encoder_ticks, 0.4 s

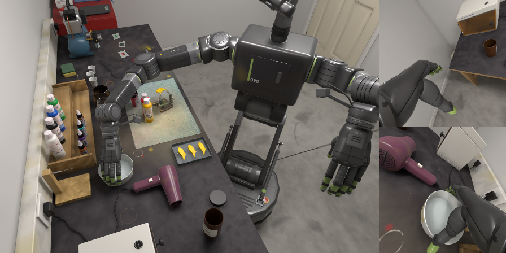R joints 68 57 -66 67 97 -51 -32, 594 -393 28, 5 3 -100, 84 54 6, 96, tips 15 -33 110, 21 122 114, 4 123 114, -13 123 112, -28 114 95. L joints 111 58 -78 107 79 -89 49, 488 261 299, 0 0 -100, -100 0 0, 96, tips 15 12 123, 21 -106 124, 4 -106 125, -13 -107 122, -28 -104 102. Torso joints 282. Camera 998 96 856, -63 -30 -72, -44 90 1
2821,2700,1294,2815,3155,1464,1679,96,15,-33,110,21,122,114,4,123,114,-13,123,112,-28,114,95,3310,2704,1156,3267,2948,1038,2601,96,15,12,123,21,-106,124,4,-106,125,-13,-107,122,-28,-104,102,282

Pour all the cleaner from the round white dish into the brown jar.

2818,2700,1294,2815,3157,1467,1676,96,15,-28,113,21,115,119,4,117,119,-12,115,117,-28,108,99,3310,2704,1156,3267,2948,1038,2601,96,15,12,123,21,-106,124,4,-106,125,-13,-107,122,-28,-104,102,282
